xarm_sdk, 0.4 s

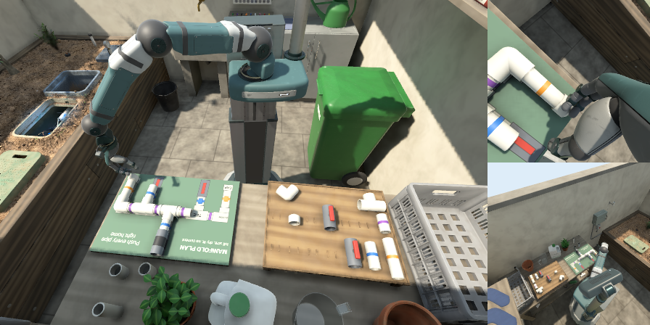R 322 -529 990, 8 59 -80, -10 -79 -60, 44, tips 15 18 124, 24 77 125, 6 77 125. Base. Camera 877 -56 1732, -61 0 -79, 2 100 -2
arm.set_servo_cartesian([322.3, -529.5, 990.0, -143.2, -0.1, -7.1])
arm.set_gripper_position(391)
arm.move_thumb(15.3, 18.2, 124.2)
arm.move_index(23.8, 77.5, 125.4)
arm.move_middle(6.4, 77.1, 125.2)
base.move(0.0, 0.0, 0.0)

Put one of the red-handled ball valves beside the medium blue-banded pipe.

arm.set_servo_cartesian([367.9, -419.9, 999.0, -143.1, 0.1, -7.1])
arm.set_gripper_position(412)
arm.move_thumb(15.3, 16.1, 124.2)
arm.move_index(23.8, 77.9, 125.4)
arm.move_middle(6.5, 77.6, 125.2)
